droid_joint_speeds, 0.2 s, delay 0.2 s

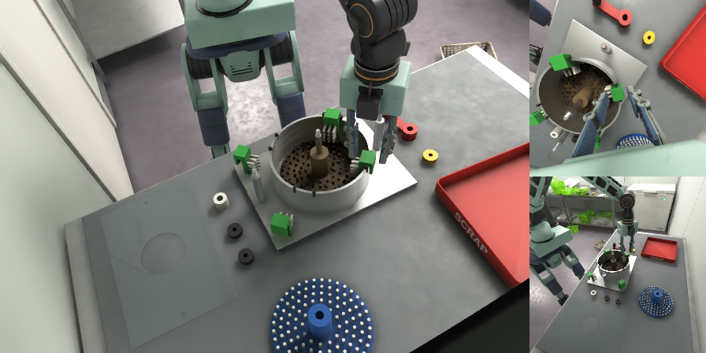R joints -20 40 7 84 -5 57 54, 544 231 979, -1 0 -100, 45 89 0, 42. Torso joints 394. Base. Camera 1020 76 1578, -60 -5 -80, 11 98 -14

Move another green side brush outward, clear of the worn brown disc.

[-0.01, 0.04, 0.00, -0.02, -0.01, 0.00, -0.01, 0.88, 0.000, 0.000, 0.000, 0.00]
